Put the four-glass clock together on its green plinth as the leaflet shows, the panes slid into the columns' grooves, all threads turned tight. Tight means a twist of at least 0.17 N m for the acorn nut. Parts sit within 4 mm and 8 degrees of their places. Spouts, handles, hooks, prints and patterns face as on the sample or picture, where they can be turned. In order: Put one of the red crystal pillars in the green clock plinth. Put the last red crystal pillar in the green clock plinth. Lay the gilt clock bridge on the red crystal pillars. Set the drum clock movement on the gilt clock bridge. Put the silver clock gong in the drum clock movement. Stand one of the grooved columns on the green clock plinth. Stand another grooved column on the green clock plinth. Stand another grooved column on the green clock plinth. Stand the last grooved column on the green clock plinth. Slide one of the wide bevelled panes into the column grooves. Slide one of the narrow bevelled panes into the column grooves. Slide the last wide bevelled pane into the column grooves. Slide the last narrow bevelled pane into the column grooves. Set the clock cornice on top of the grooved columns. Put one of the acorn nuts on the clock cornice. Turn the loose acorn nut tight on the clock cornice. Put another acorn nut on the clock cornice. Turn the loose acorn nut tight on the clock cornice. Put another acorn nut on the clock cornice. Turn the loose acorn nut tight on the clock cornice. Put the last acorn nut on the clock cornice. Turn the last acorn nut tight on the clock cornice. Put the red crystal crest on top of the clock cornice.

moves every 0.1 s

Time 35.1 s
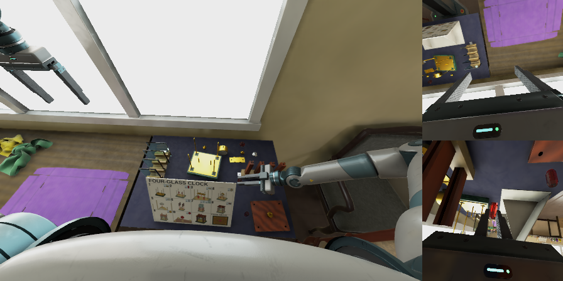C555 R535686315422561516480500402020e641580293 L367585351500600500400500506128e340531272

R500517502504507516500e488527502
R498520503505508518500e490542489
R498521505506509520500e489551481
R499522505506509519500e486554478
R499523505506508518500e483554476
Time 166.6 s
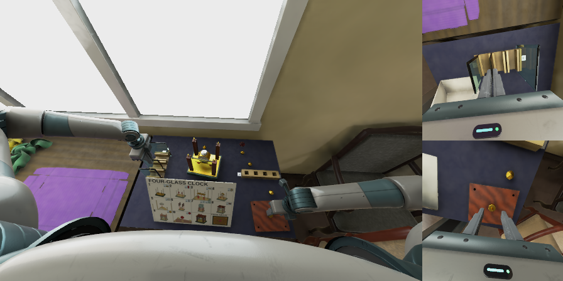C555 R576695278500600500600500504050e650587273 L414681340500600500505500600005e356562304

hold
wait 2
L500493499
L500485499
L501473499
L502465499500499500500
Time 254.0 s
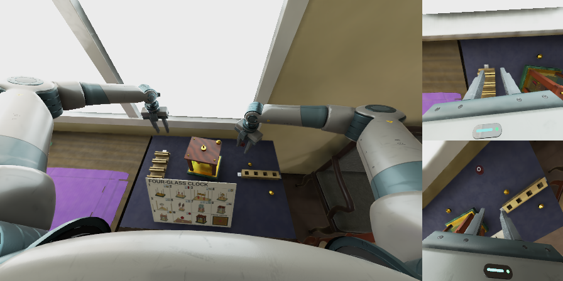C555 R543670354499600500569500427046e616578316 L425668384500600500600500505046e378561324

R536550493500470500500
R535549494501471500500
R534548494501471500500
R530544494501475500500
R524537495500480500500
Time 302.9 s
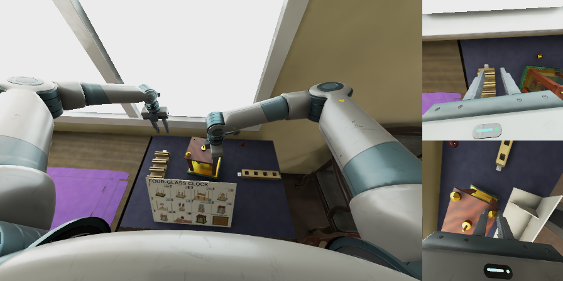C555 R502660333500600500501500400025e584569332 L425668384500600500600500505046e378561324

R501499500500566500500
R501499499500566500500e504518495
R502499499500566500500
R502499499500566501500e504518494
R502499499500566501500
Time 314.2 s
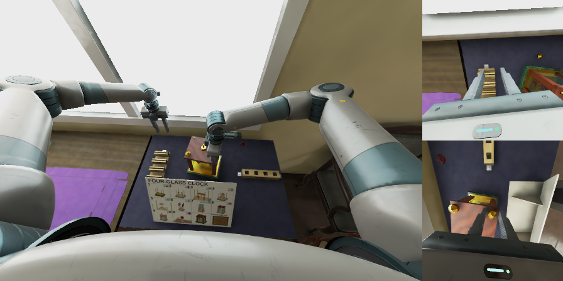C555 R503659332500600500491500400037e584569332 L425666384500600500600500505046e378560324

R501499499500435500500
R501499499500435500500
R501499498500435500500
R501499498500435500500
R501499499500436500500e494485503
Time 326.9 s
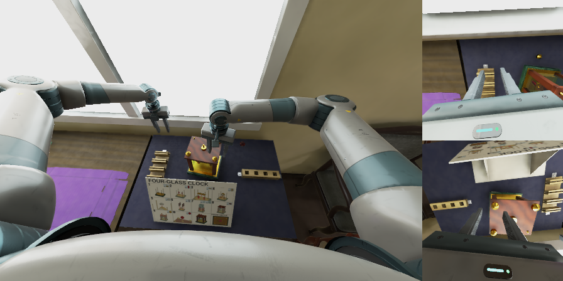C555 R507648337500600501404500529060e590577329 L427667384501600500600499506046e379561324

R537493538503483499500 L537512498500498500500
R541504542503481500500 L548516498500497500500
R542511544503481500500 L554517498500497500500e538515519
R541514543503481500500 L557519498501497500500e542515519
R536519539503483500500 L557519497501497500500e546516519
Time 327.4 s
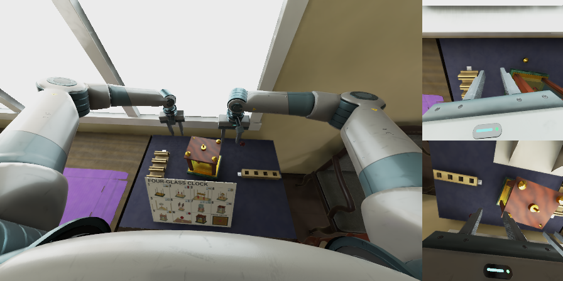C555 R523650356500600505400500500060e602572325 L448675384501600499599500510046e392566331

R532526534503485500500 L557519497500496500500
R529534531503486500500 L557520497500496500500
R529540531504486500500 L557520497500496500500
R530542532504485500500 L557519498501497500500
R531544532503485500500 L555519497501497500500e552519508
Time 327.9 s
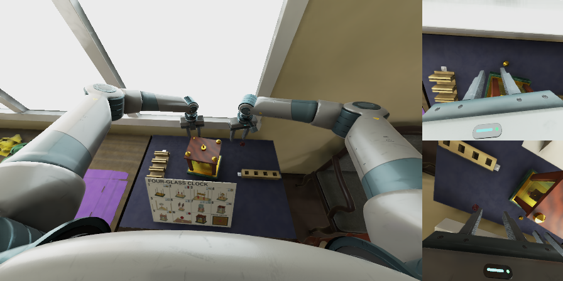C555 R537667371498600509403500478060e607578321 L474684383500600499599500516046e412575337

R530543533503485501500 L546520497
R529543532503486501500 L536522498501498500500
R528543532504486501500 L522525499
R527542531503486501500 L511528498
R523538526503488501500 L503525498
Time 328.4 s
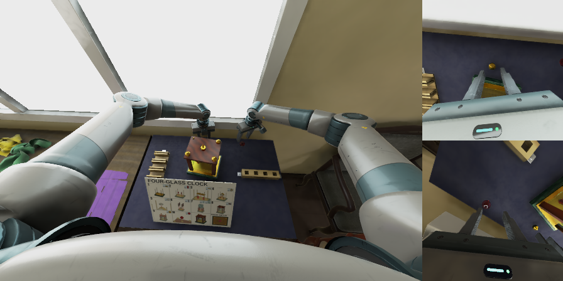C555 R549687386494599511410499457060e606586319 L486696383500600500598500518046e428583338

R517532521503491501500 L500519499
R509525512502494500500 L500510499
R504518505
R500510500
R499504499
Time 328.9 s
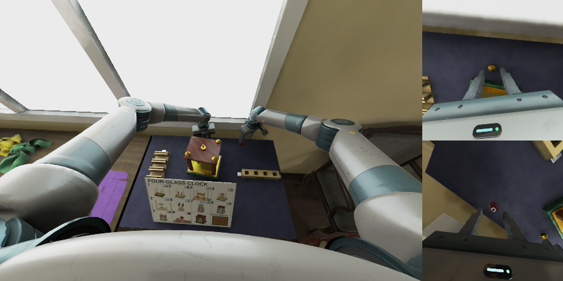C555 R553697390493599512413500450060e602592318 L486700383500600500598500518046e430587337

L499499499
hold
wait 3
R498498499
R497498499 L498499499
hold
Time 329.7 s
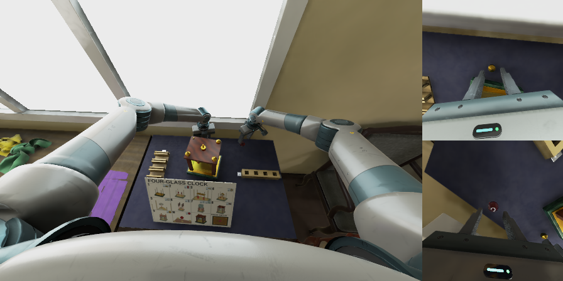C555 R553697390493599512413500451060e601593318 L486700383500600500598500518046e430587337

hold
hold
L499508499
L498518500
L499525499
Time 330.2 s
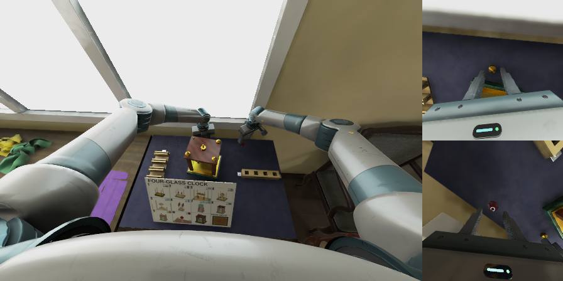C555 R553697390493599512413500451060e601593318 L486703383500600500598500518046e431589336

L499524499
L500519499e516515494
L499514499
L499507499
L500503498
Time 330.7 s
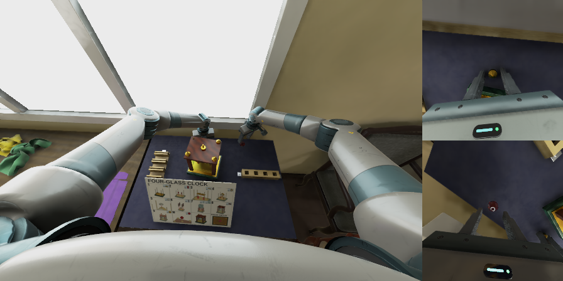C555 R553697390493599512413500451060e601593318 L486711384500600500598500518046e435595334

hold
hold
hold
L499498499500500500460
L499498499500500500460
L499498499500500500460
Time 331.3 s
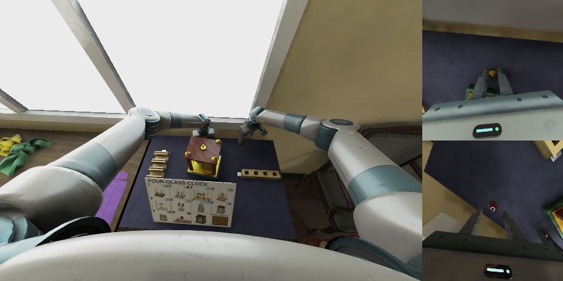C555 R553697390493599512413500451060e601593318 L486712383500600500598500518024e436595334

hold
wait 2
L500491499
L500483500
L499469501
L499457502
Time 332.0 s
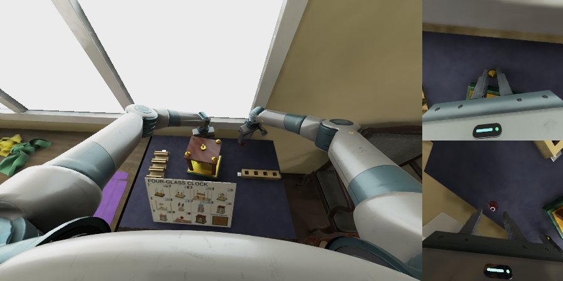C555 R552697390493599512413500451060e601593318 L486707384500600500598500518024e433592335

L498444502e482464512
L498439501499497500500e483460512
L497448500499483500500e485467508
L498462499499468500500e491478505
L499473498499457500500e494486502
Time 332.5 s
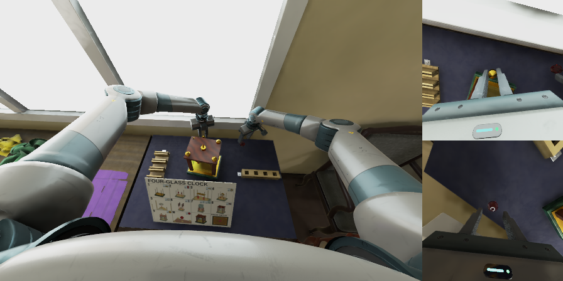C555 R553697390493599512413500451060e601593318 L485684385500600500594500535024e424576339

L499477499500454500500e496488502
L498477499500453500500e496490502
L498477499500453500500e498489503
L499477499500452500500e497489502
L499478498499452500500e498489502
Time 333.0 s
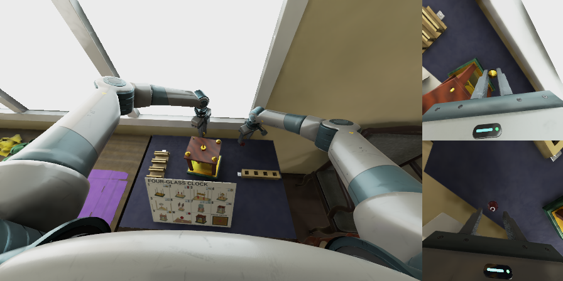C555 R553697390493599512413500451060e601593318 L485675385500600500547500589024e421570340

L499478498499452500500
L498477498499453500500
L498477497500453501500
L497477497500453501500e497488501
L498478496500452500500e497488501
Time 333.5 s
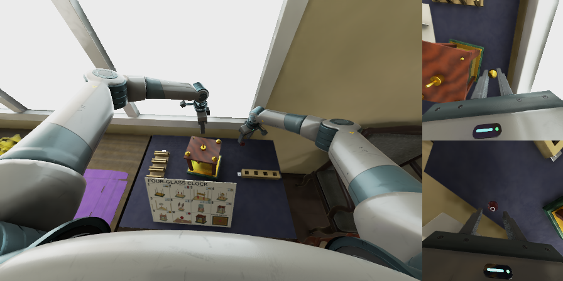C555 R553697390493599512413500451060e601593318 L484665384500600500475500597024e418564340

L497478496500452500500e497488501
L496478495500452500500e494488500
L496478495500452500500e494490500
Re497499502 L496479494499453500500e494490500
L495479493499453500500e493490499
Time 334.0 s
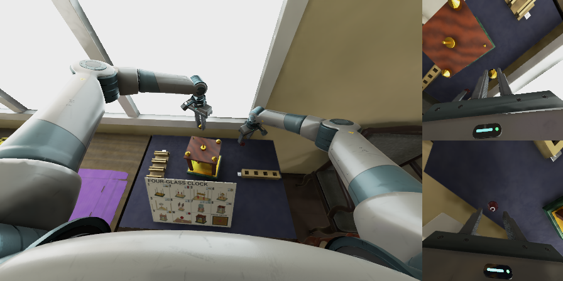C555 R553697390493599512413500451060e601592318 L483655383500600500416500554024e414558340

L492481490499453500500e492489499
L491483488500452500500
L489486486500452500500
L487490484500452500500
L486494483500452500500e485496496
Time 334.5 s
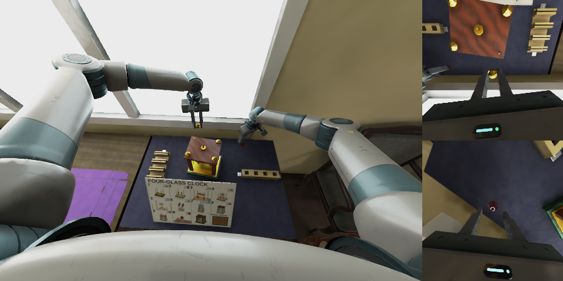C555 R553697390493599512413500451060e601592319 L479649378500600500401500483024e408554339

L486497483499453500500e487496496
L486498483499453500500
L486499483499452500500
L486502482500452500500
L486504483500452500500e487504495
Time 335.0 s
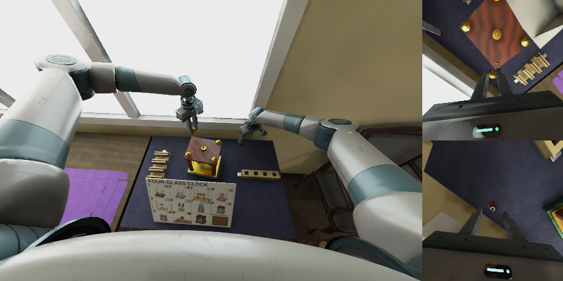C555 R553698390493599512413500450060e600593319 L473650371501600500438500421024e400554336

L488508485500453500500e490505496
L490512488499455500500e493507497
L494513491499467501500
L497512495500480501500
L499508497
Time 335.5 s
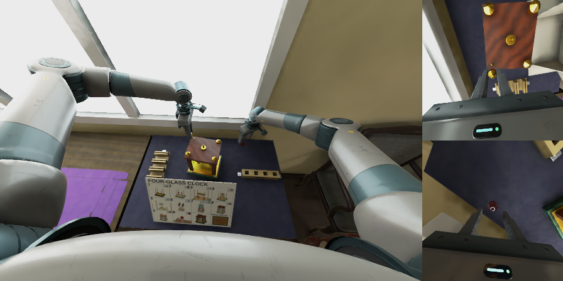C555 R553697390493599512413500451060e601592319 L469654366500600499492499400024e396555335

hold
hold
hold
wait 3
L502499499
L504499498
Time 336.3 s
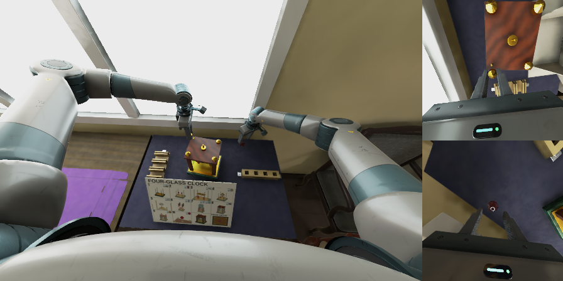C555 R553697390493599512413500451060e601592319 L469655366500600500494500400024e396556335

L506499498
L506498498
L507498499
L507499499
L507499499
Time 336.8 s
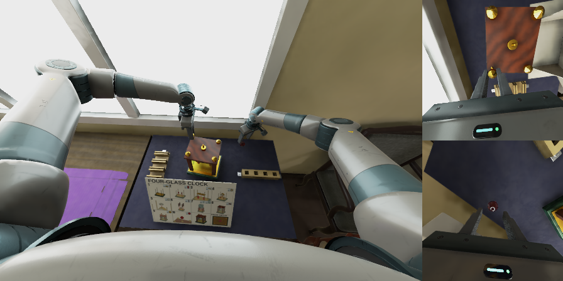C555 R553697390493599512413500451060e601592319 L472655366500600500494500400024e399556336

L506499498
L505499498
L503500498
L501501499
L500503499500499499500
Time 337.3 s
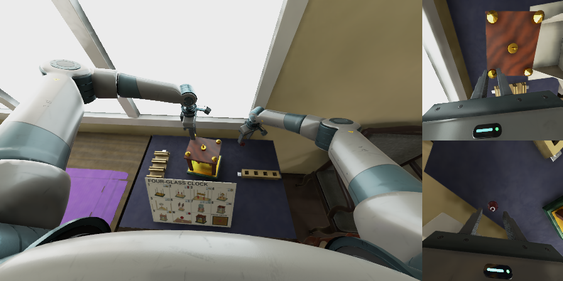C555 R553697390493599512413500451060e601592319 L474656366500600500494500400024e400557336

L500504499
L500504499
L500504499
L500504499
L500503499
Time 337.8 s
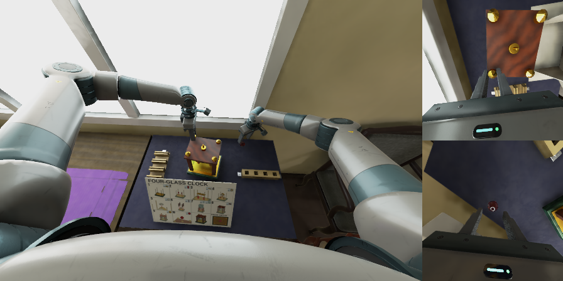C555 R553697390493599512413500451060e601592319 L474658366501600499495499400024e400558336

hold
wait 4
L501499499
hold
hold
L501499499501523500500
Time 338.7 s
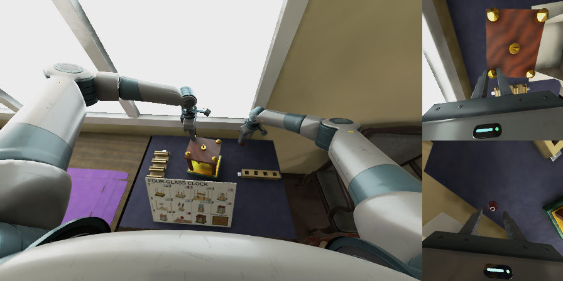C555 R553697390493599512413500451060e601592319 L474659366501600499494499400024e401559336

L501499499501546500500e505498502
L501499499501561500500
L501499499501565500500e504494502
L501499499501566500500
L501499499501567499500
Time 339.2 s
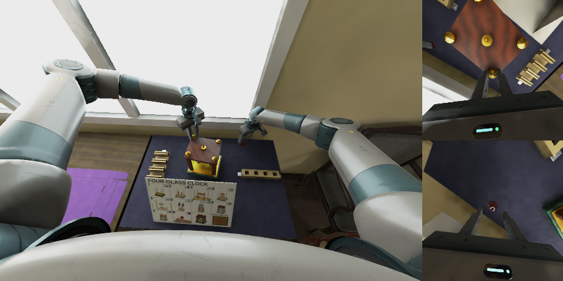C555 R553697390493599512413500451060e601592319 L474659366500600500416500445024e402557337

L501499499500566499500e505498502
L501499499500566499500
L501499499500566499500
L501499499500566499500e503498501
L501499499500566499500
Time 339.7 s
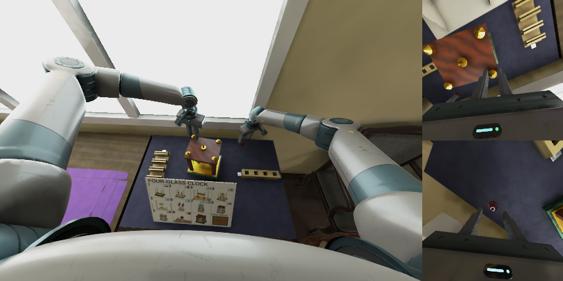C555 R553697390493599512413500450060e601592319 L474659366499600500410500543024e402556337

L501499499500566499500
L501499499500566499500e502499501
L501499499500566499500
L501499499499566499500e503499501
L501499499499566499500
